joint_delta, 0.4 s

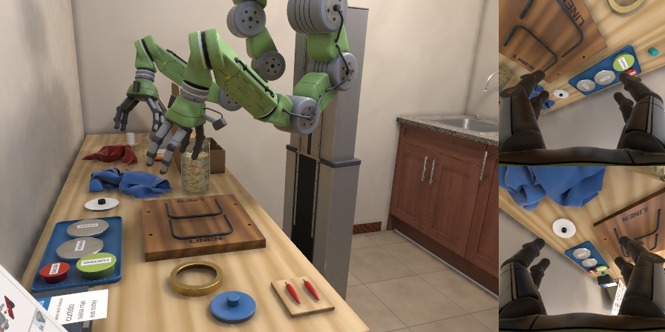R joints 11 -30 70 85 81 -150 -79, 458 -191 233, 23 27 -94, -76 65 0, 111, tips 18 -63 147, 18 63 147, -18 63 147, -18 -63 147. L joints 12 -27 66 87 135 154 -27, 458 200 231, 22 -27 -94, 76 65 -1, 111, tips 18 64 147, 18 -63 147, -18 -63 147, -18 63 147. Torso joints 848. Base. Camera 694 1031 460, -44 -85 -28, -89 45 2

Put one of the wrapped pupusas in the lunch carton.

R500494503505501499501501t500500500i500500500m500500500r500500500 L502494503505500501498501t500500500i500500500m500500500r500500500 B570494497
